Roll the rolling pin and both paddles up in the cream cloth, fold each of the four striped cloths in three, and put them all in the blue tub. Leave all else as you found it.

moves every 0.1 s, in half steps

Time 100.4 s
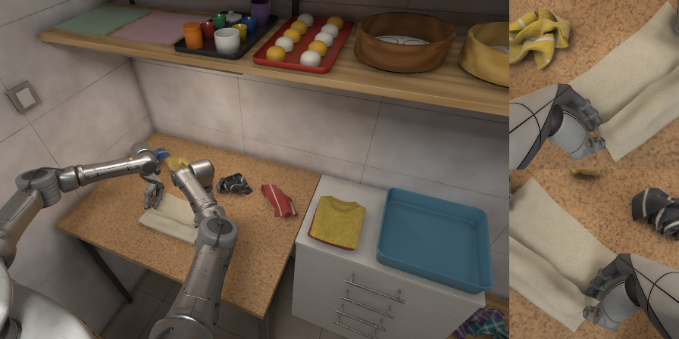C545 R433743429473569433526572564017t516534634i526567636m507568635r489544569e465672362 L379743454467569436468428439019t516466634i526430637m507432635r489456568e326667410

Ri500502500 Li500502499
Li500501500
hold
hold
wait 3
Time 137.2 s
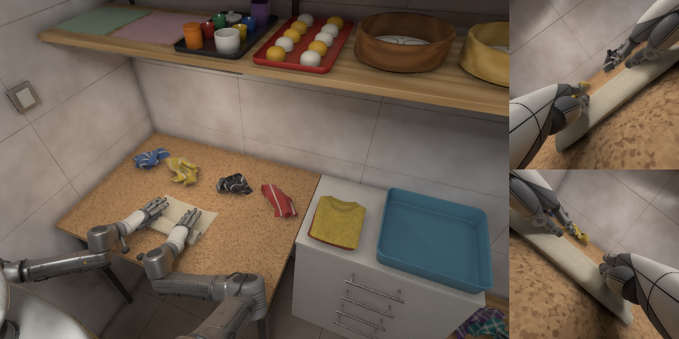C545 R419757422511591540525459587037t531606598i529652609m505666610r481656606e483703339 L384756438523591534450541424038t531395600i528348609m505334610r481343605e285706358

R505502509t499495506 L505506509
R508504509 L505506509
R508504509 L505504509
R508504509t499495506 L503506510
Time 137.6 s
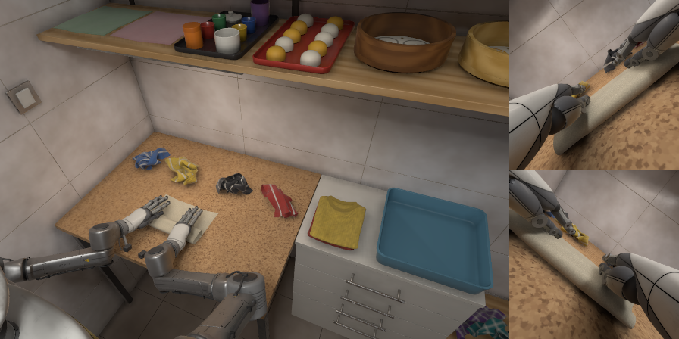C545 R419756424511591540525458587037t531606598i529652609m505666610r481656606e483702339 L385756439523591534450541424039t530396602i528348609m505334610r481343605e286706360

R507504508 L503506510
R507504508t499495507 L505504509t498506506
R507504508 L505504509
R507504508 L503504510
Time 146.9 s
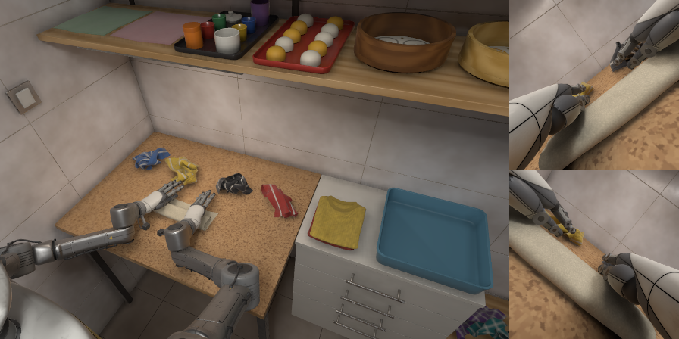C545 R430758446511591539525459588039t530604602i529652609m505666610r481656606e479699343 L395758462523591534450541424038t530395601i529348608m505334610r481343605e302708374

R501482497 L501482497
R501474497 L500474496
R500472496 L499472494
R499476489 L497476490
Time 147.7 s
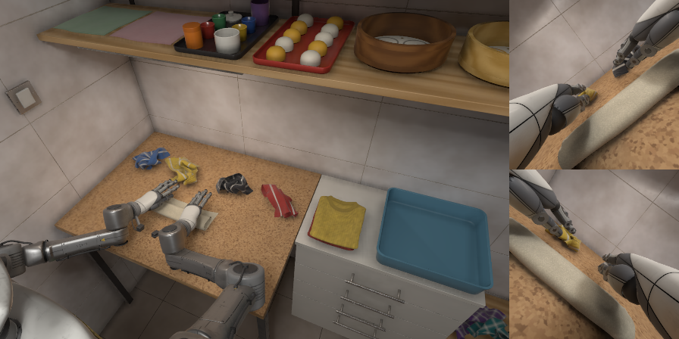C545 R427752440512590542525457587038t531605601i529652608m505666610r481656606e483699342 L392751456523590536450543425038t530395601i529348608m505334610r481343605e295706370

R491502475502500499500 L492502474
R498512488 L499512489502500499500
R500518496 L500518496
R501516497 L499518498
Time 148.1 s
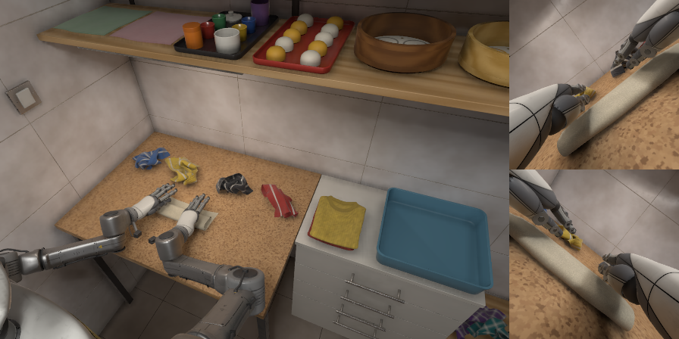C545 R426753437512590542525456586038t531605601i529652608m505666610r481656606e482701341 L391753453524590537451545425038t530395601i529348608m505334610r481343605e295709366

R500512496 L501512497
hold
hold
L501498497
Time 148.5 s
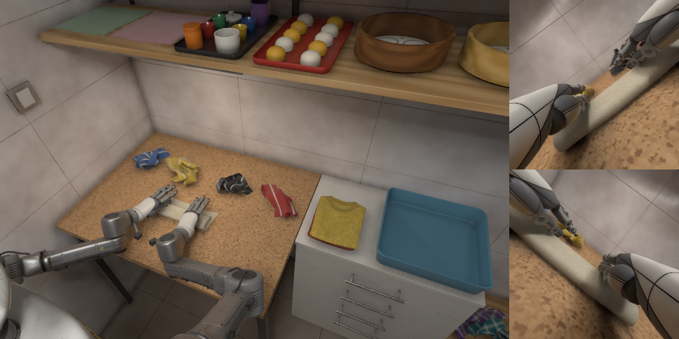C545 R426756437512590542525456586038t531605601i529652608m505666610r481656606e482702340 L391755453524589538451545425038t530395601i529348608m505334610r481343605e295710365

hold
hold
R500502500 L501502497
R500504500 L501508497
L500510500
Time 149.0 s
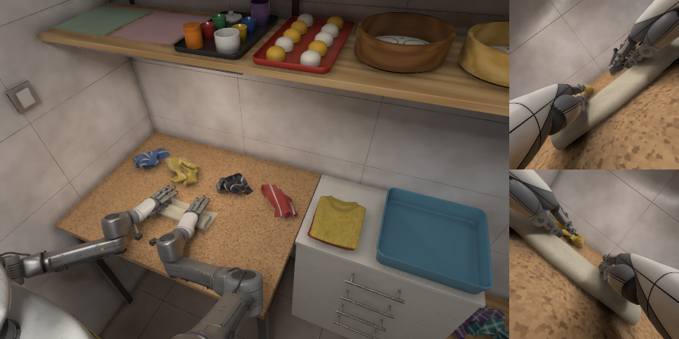C545 R426756437512590542525456586037t531606600i529652608m505666610r481656606e481702340 L391757453524589538451545425037t531394599i529348608m505334610r481343605e296711365

R501502497 L500510500
R502502499t500498502
L502504499t499502502
R503500501t499497503 L503502501
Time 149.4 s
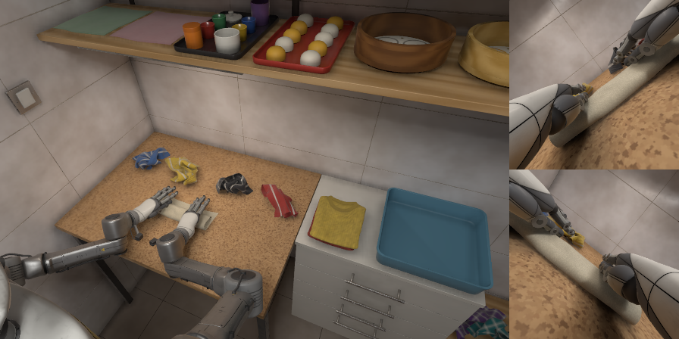C545 R426757437512590543525456586036t531607599i529652608m505666610r481656606e481702340 L391758453524589538451545425035t531392597i529348608m505334610r481343605e297712364

R504500502t499497504 L504502502t499504505
R504502502t499496505 L504502502t499505506
R504502502 L504502502t498506507
R505502504t499496505 L502502503t498507509
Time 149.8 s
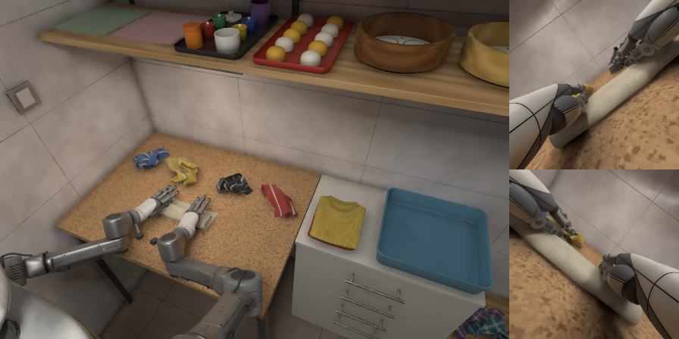C545 R426757438512590543525456586037t531606599i529652608m505666610r481656606e481702340 L392757454525589538451545425035t531392596i529348608m505334610r481343605e297712364

R506502506t499495505 L503504505t498508510
R506502506t499495505 L504504507
R506502506 L504504507t498508509
R505502509t500500499 L505504509t498508509
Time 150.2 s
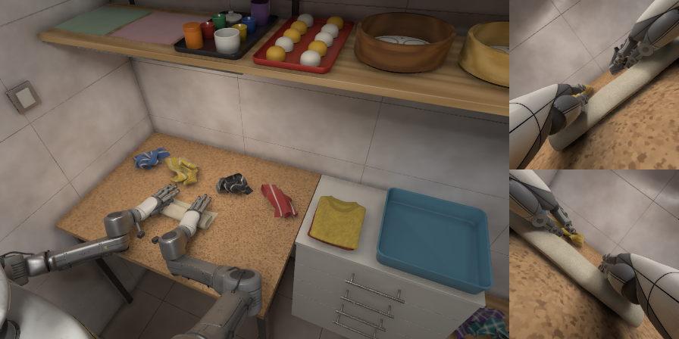C545 R427757440512590542525456586039t530604601i529652608m505666610r481656606e480702341 L392757456525589538451545425036t531393599i529348608m505334610r481343605e298712366

R505500509t499495506 L505504509t498508509
R506500510t499496505 L506506510t498509510
R508502509t499495506 L506506510
R509504511t499495506 L505506513
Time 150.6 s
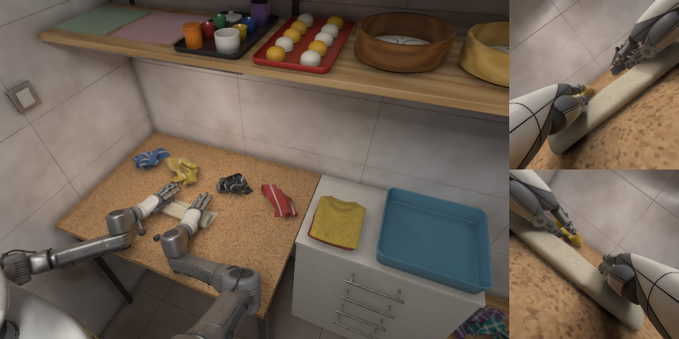C545 R428757442512590543525456586037t531606600i529652608m505666610r481656606e480701341 L393757458525589538451545425038t531395601i529348608m505334610r481343605e300712367

R509504511 L505506513
R508502514t498494507 L505506513
R508502514 L507504512
R508502514t498494506 L508504514
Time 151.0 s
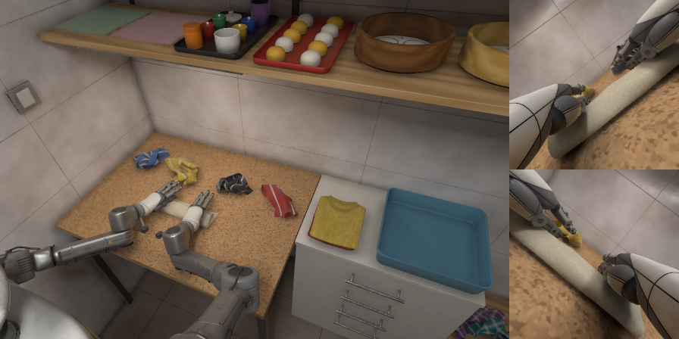C545 R429757445512590542525456586039t530604602i529652608m505666610r481656606e479700342 L395757461525589538451545425039t530396602i529348608m505334610r481343605e302711370

R508500514t499494506 L506504515
R509502516t499495505 L506504515
R511504515 L509504516t499505505
R512502516 L509504516t499504504
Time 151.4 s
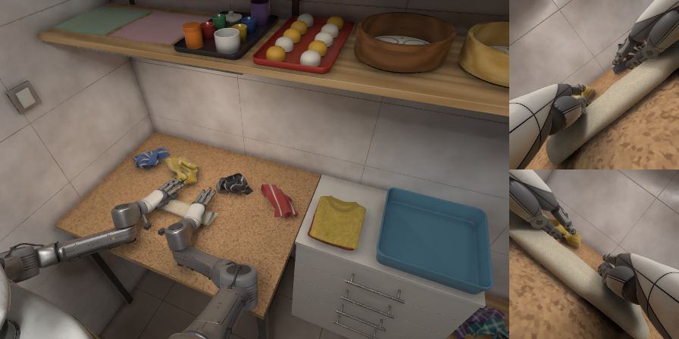C545 R431757448512590542525456586039t530603602i529652608m505666610r481656606e478700343 L396757464524589538451545425040t530398604i529348608m505334610r481343605e304711372

R510502517t499494506 L510504517
R511502519502500499500 L508504518
R511502519t499495505 L508502518
R513502518t499497504 L509502520t499502502
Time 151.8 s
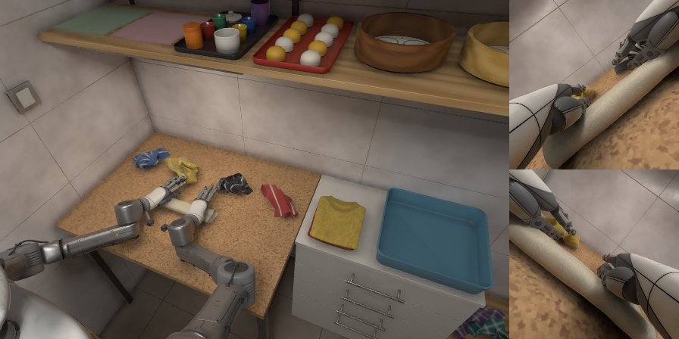C545 R433757453512590543525456586042t529601605i529652608m505666610r481656606e476699345 L398757469524589537451545425041t530399605i529348608m505334610r481343605e307710375

R513502518t500498502 L509504520t500501501
R509502511t500501499 L507502512
Rt501502497 Lt500500501
Rt500502498
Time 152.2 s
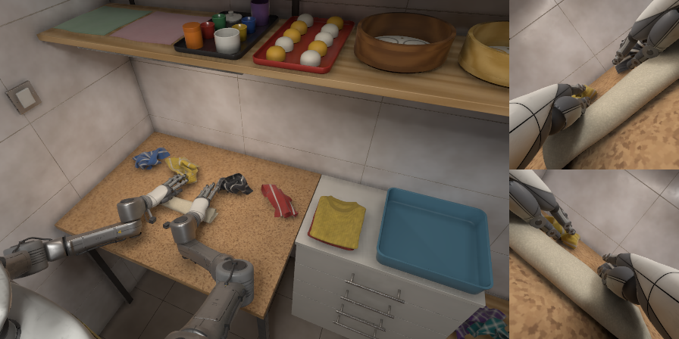C545 R434757455512590542525456586041t530602603i529652608m505666610r481656606e475698346 L399757471524590537451544425041t530398604i529348608m505334610r481343605e309710377

Lt500499499
Rt500501500 L502498499t501498497
Rt500501499
Lt500499498
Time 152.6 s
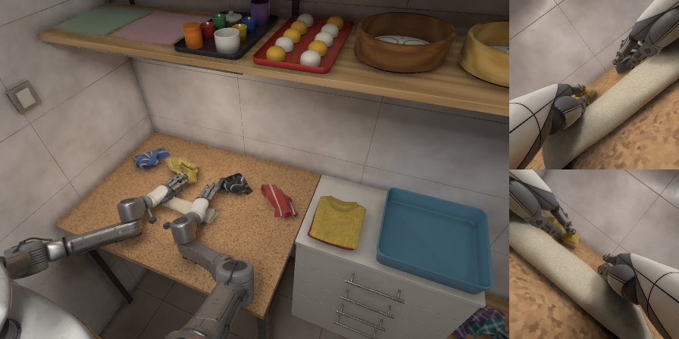C545 R434757455513590543525455586039t530604602i529652608m505666610r481656606e475698345 L399757471524589537451545425038t530395600i529348608m505334610r481343605e309710376

hold
Lt500500501
hold
R502490499 L501494497
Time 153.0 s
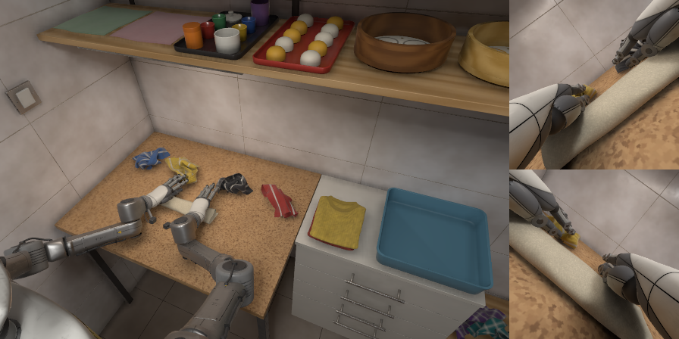C545 R434757455513590543524455586039t530604601i529652608m505666610r481656606e475698345 L399758471524590537451544425038t530395601i529348608m505334610r481343605e309710376

R501482497 L501482497
R500474496 L500474496
R500472496 L500472496
R500476496 L499478494
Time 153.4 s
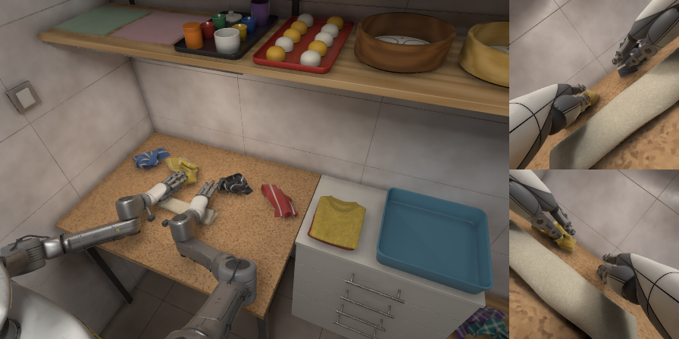C545 R434753455513589543524455586039t530604601i529652608m505666610r481656606e477697346 L399753471524589538451545425038t530395601i529348608m505334610r481343605e307708377

R495486491 L495484491
R484494479503500501500 L484490479502500499500
R471496468504500500500e495508496 L472494470503500498500
R465498462506500499500e493510495 L466496464505500497500
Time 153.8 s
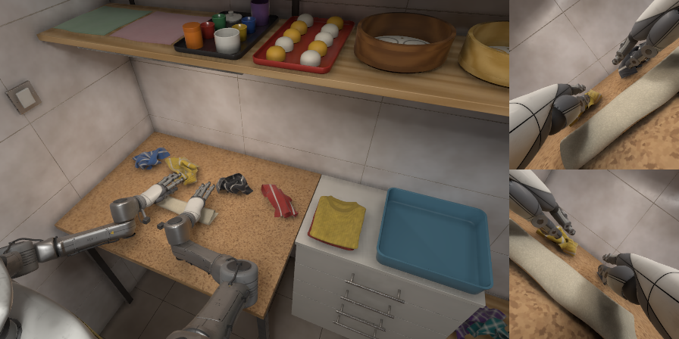C545 R430751451513588545524453585039t530604601i529652608m505666610r481656606e478698345 L395752467525589539451546426038t530395601i529348608m505334610r481343605e303708375

R467500466 L468498468505500497500
R480504477502500499500 L480502477
R491508489 L493506488
R499514494 L499512494
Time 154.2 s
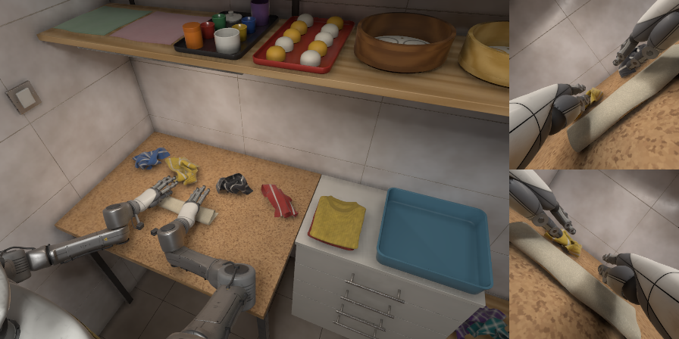C545 R426753447513588546524452584039t530604601i529652608m505666610r481656606e477700344 L391753463526588540452548427038t530395601i529348608m505334610r481343605e299710369

R500516496 L500516496
R500514496 L500514496
R498510497 L501510497
R501506497 L501506497
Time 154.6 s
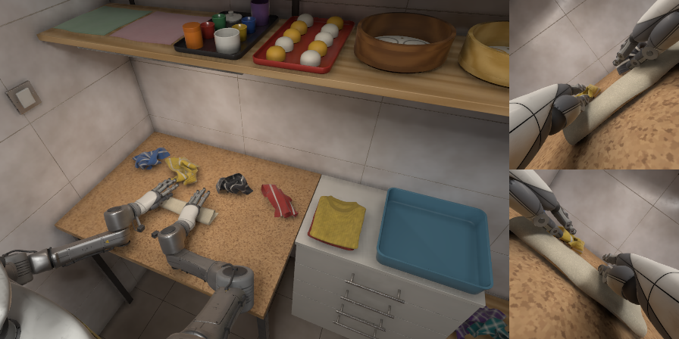C545 R425756447513588546524452584039t530604601i529652608m505666610r481656606e475701343 L391756463526588540452548427038t530395601i529348608m505334610r481343605e300712367

hold
hold
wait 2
R501500497 L502502499
R501504497 L502506499
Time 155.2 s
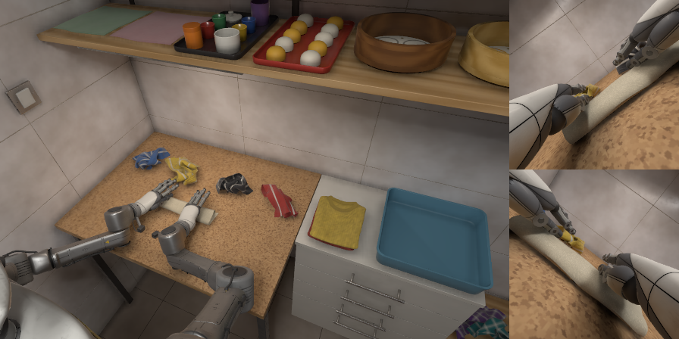C545 R426756447513588546524452584038t530605601i529652608m505666610r481656606e475702343 L391756463526588540452548427038t530395601i529348608m505334610r481343605e301713367

R502504499 L502508499
R502504499 L499508498
R500502500 L500506500
R501502502t499498503 Lt499503503
